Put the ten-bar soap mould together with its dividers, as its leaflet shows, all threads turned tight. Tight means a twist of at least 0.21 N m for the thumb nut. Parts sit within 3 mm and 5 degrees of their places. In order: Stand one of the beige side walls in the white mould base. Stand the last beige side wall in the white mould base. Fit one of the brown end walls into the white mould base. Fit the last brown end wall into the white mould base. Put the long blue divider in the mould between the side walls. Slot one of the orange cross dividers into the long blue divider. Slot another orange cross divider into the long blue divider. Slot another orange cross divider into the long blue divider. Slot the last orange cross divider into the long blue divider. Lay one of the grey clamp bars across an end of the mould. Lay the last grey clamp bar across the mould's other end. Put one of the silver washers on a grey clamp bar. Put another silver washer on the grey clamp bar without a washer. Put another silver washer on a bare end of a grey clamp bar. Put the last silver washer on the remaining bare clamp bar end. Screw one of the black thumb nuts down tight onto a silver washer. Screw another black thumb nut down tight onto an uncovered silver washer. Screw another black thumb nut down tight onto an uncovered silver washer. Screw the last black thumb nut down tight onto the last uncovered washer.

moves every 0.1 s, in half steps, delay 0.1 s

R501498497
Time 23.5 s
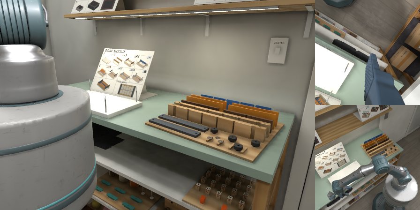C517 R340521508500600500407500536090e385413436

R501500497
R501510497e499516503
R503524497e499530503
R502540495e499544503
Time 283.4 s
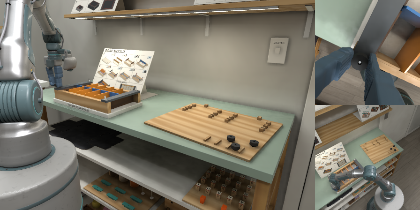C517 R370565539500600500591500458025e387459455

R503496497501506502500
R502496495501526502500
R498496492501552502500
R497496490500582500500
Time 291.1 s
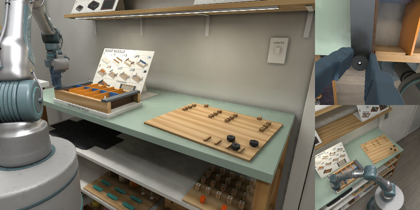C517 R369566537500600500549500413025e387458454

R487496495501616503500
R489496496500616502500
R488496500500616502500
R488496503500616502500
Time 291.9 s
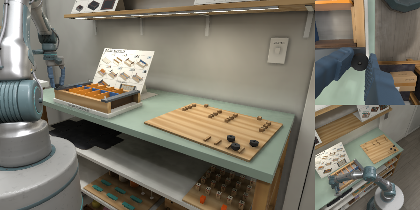C517 R364566538500600500409500459025e385459456

R499496510502616501500
R501496510502616500500
R505496512502616500500
R507496510502616499500
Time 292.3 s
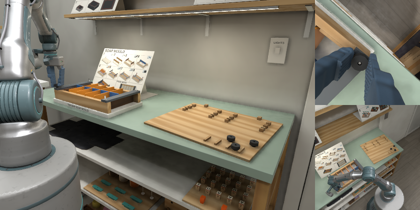C517 R364566541500600500408500538025e385460457

R509496509502616499500
R511496507503616500500
R512496504503616500500
R514496503501616498500
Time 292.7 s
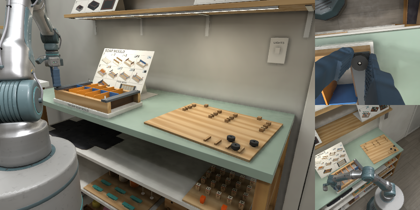C517 R365566543500600500456500590025e385461458

R515496500500616498500
R514496497500616498500
R513496494502616500500
R513496491502612499500
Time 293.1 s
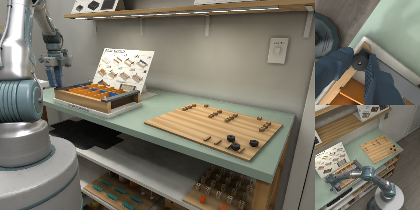C517 R368566543500600500545500589025e386461458

R511496491500596500500
R509496492499574499500
R505496494498542499500
hold
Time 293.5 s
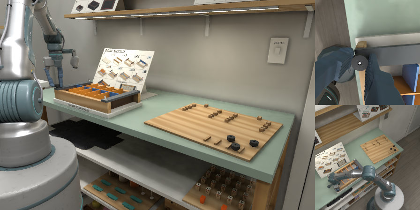C517 R370566541500600500589500546025e387460457

hold
hold
R504496497500498500513
hold
hold
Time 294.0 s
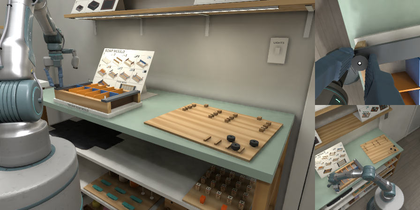C517 R370566541500600500590500544027e387460457

hold
R499498497
hold
R500498500500486500500
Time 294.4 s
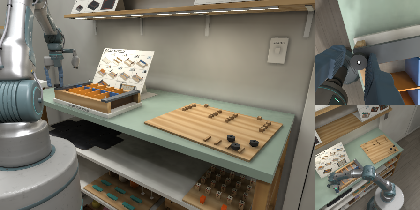C517 R370566541500600500590500544038e387460457

R503498504500462500500
R499498506500432500500
R493498507500406500500
R489496507500390500500
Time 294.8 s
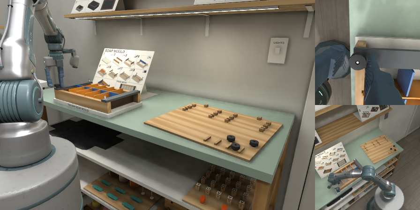C517 R369566543500600500563500578038e386461459

R487496503501386502500
R487496500501384502500
R484496496500384500500
R486498495500384500500
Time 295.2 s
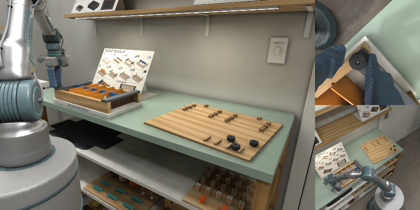C517 R366566544500600500487500599038e385461459

R487498492500384500500
R489496488502384501500
R489496484502384501500
R492496482500384500500
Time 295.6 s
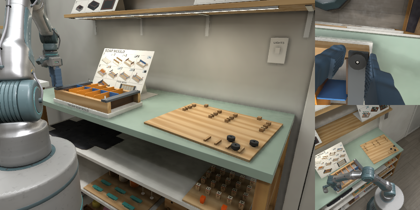C517 R364566542500600501425499566038e384461458

R496498483500384500500
R501498482498384501500
R504498481498384500500
R506496482500384500500
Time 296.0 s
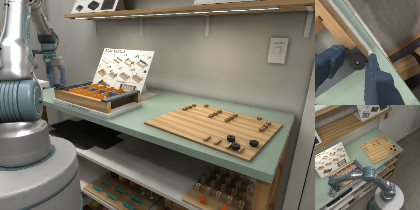C517 R363566539499600501401500489038e384460456

R508496483500384500500
R511496485500384500500
R514498488500384500500
R516498491500384500500
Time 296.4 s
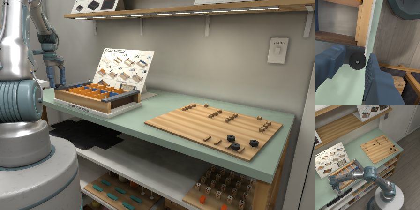C517 R365566536499600501449500414038e386458453

R518498494499384498500
R518496498499384498500
R516496500500384500500
R516496503500384500500
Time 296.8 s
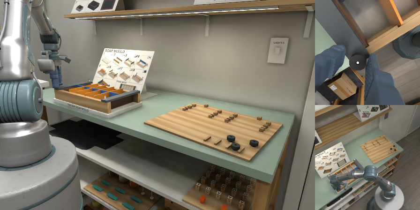C517 R368566536499600500528500404038e387458453

R515498506500384500500
R511498508501394498500
R505498507501414498500
R501496504500444500462
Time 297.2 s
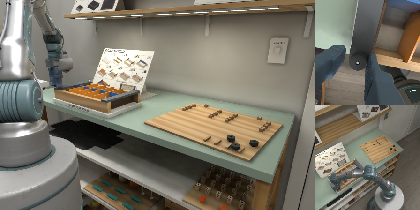C517 R370566538500600500582500443038e387458455

R501498502500474500500
R502498499
hold
hold
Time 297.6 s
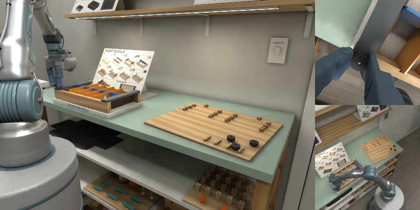C517 R370566539500600500591500458025e387459455

hold
R502496495501514502500
R500496491501538502500
R497496490500566500500
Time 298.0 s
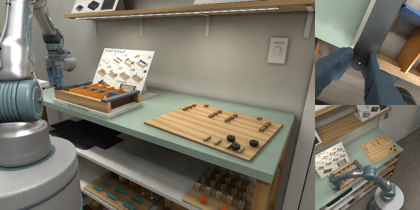C517 R370566538500600500588500453025e387459455

R496496489500592500500
R493496488500608500500
R491496489500612500500
R489496491500612500500
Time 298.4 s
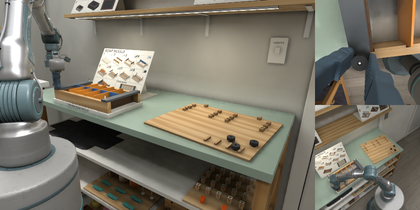C517 R368566537500600500532500405025e387458454

R487496494501612503500
R488496496502614502500
R488496501500614502500
R488496503500612500500
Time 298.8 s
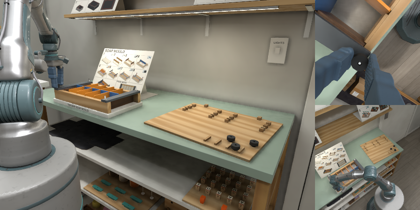C517 R366566537500600500455500411025e386458454

R491496505500612500500
R492496506501612502500
R494496508502612501500
R497496510502612501500
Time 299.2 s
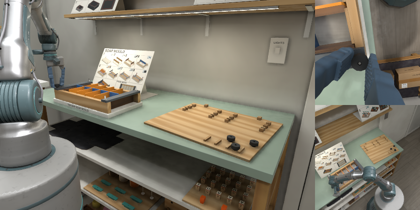C517 R364566539500600500405500470025e385459456

R499496510502612501500
R501496510502614500500
R505496512502614500500
R507496510502612499500
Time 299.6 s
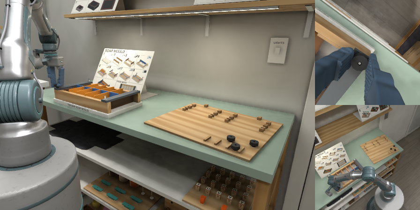C517 R364566541500600500412500547025e385460457

R509496509502612499500
R511496507502614499500
R512496505501614498500
R515496501500614500500
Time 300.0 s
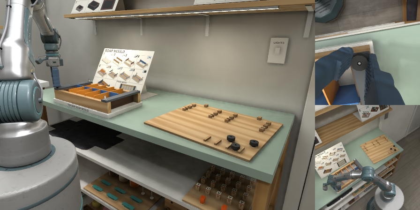C517 R365566543500600500462500592027e385461458

R515498498500614500500
R515498495502604500500
R510498495502584500500
R507498496500556500500
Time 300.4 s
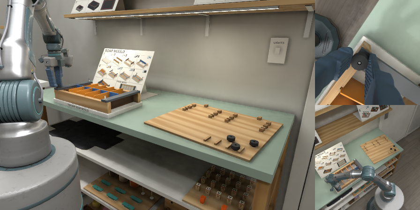C517 R368566543500600501540499592027e386461458

R505498496499528498500
hold
R501496497500502500500
hold
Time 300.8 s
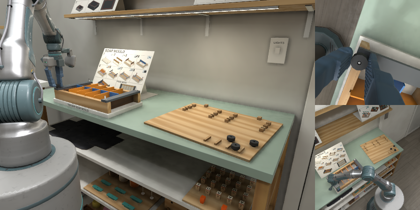C517 R369566543500600501551499586027e386461458

hold
R501496497500512500500
R502496496500522500500
R504496495500528500500
R504496495500526500500
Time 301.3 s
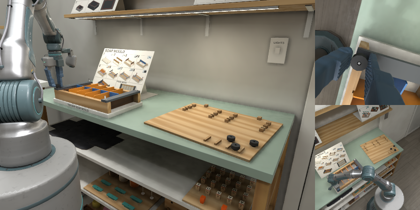C517 R369566543501600501561499579027e386461458

R504498495500518500500
hold
hold
R502498496500510500500
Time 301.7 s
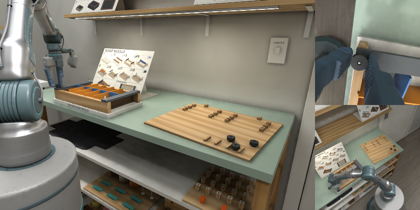C517 R369566542501600501567499574026e386460458

R503498494500522500500
R503498494500528500500
R504498496499526501500
R503496497499516502500
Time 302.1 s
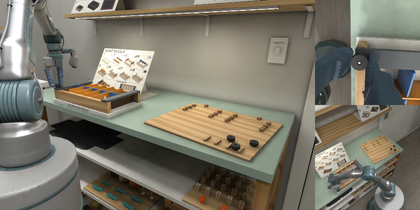C517 R369566542500600500578499562026e387460458

hold
R501496498
hold
R501496498502500501500
R502496497502510501500
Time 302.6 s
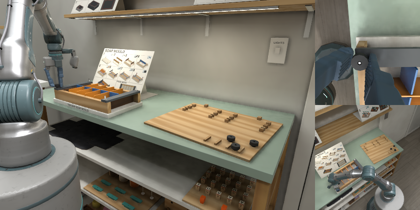C517 R369566542500600500580500560025e387460458

R502496497500520500500
R503496495500526500500
R503496495500526500500
R505496496500518500500
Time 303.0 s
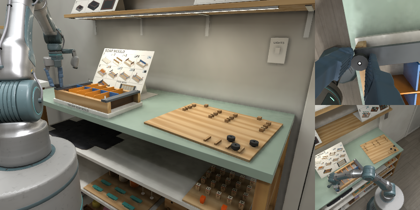C517 R370566542500600500587500549025e387460457

hold
hold
R501496498500502500510
hold
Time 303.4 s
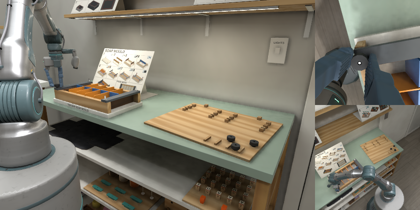C517 R370566541500600500589500545026e387460457

hold
hold
R502494496
R504474497
R508454497
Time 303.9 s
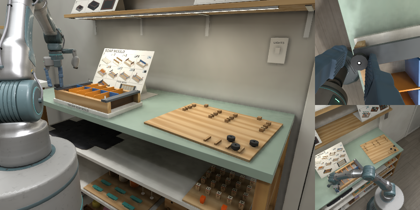C517 R370565541500600500590500544036e387460457

R528450485500494500500
R551462469500486500500
R579480450500478500500
R597492439500472500500
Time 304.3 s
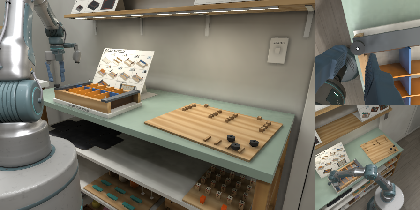C517 R377557538500600500587500550036e391455449

R607498431500470500500
R608498431500468500500
R608498431498468499500
R608498432498470499500
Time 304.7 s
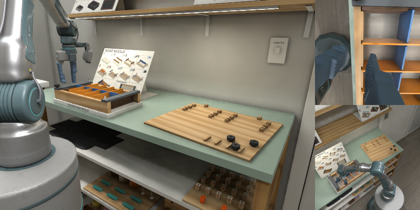C517 R395557526499600501576500565036e397451441

R609500433499470499500
R608500432500468497500
R608498433500468497500
R607498433499470498500
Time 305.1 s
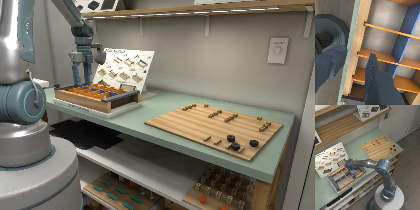C517 R420558511499600501557500582036e404447428

R607500434499470498500
R609500433499468498500
R608500431499468498500
R608498432499470498500
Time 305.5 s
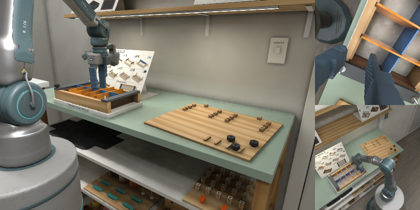C517 R442558498499600501538500593036e408446423

R608498434499470496500
R609500434499468496500
R608500432497468497500
R607500432498468498500
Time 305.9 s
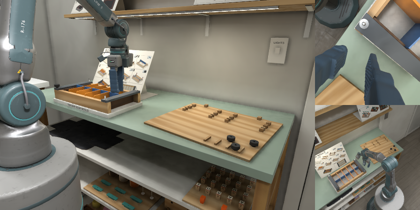C517 R461558486499600501519499598036e412446421

R608498434498470498500
R609500435500470498500
R608500435500468498500
R608500432498468498500
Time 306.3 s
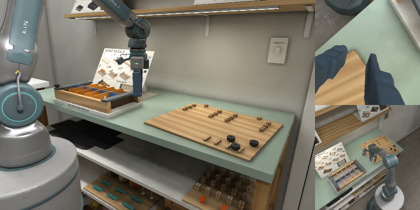C517 R486558471499600501495499600036e422448420

R608500433498470496500
R608500434499470496500
R607500433498468498500
R607498434499468498500
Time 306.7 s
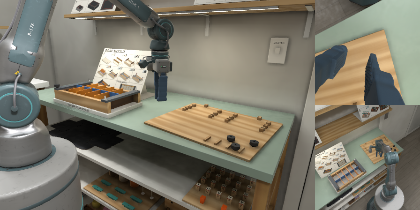C517 R508559458500600501473499596036e434451419

R607500433499470497500
R608500434499470497500
R608500433498468499500
R608500436499468497500
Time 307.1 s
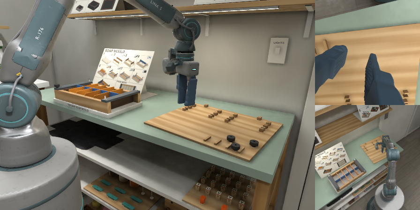C517 R530559445500600501452499588036e449458417

R607500435499470497500
R605502435499470497500
R601518437498470499500
R587538445498474499500
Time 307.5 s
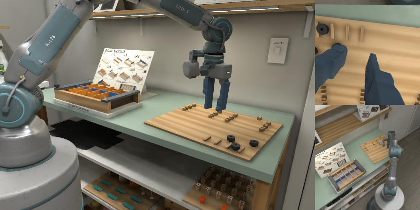C517 R549559433500600501436499577036e460466415

R555566464500484497500
R524580485500494497500
R501570499
R499546501
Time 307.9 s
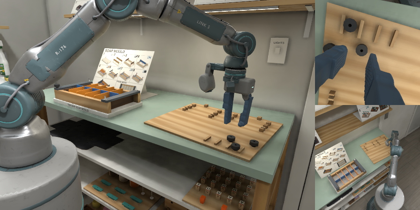C517 R562571425500600501427499568036e472476412

R497520500
hold
hold
hold
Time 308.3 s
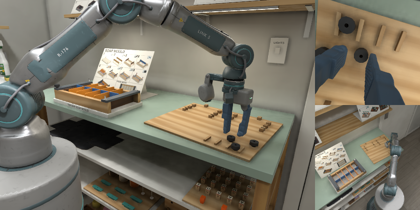C517 R562578425500600500427500568036e474478413

hold
hold
R494496500
R493496501
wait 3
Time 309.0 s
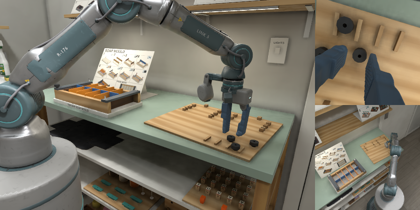C517 R561578426500600500427500569036e474478413

R499514499
R497528500
R497534500
R497524500500500500464
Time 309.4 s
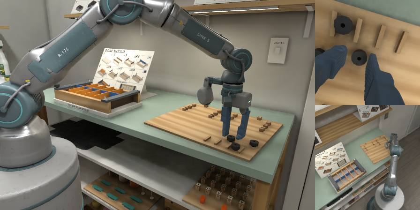C517 R562583426500600500427500569036e475479413

R497512500
hold
hold
R497494497
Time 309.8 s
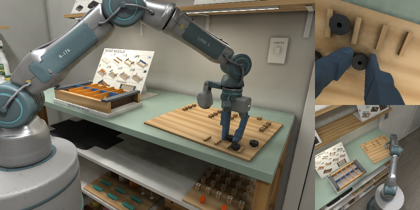C517 R562585426500600500427500569025e476480413

R497474497
R494454503500496500500
R474446522500484500500
R450454546500470500500
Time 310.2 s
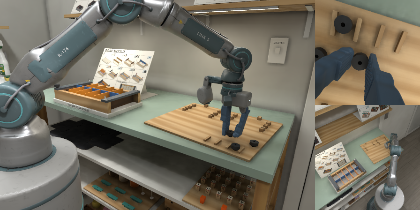C517 R560578427500600501424500565025e473477414

R428464567500456500500
R415474580500446500500
R409480584500442500500
R407480587501442502500
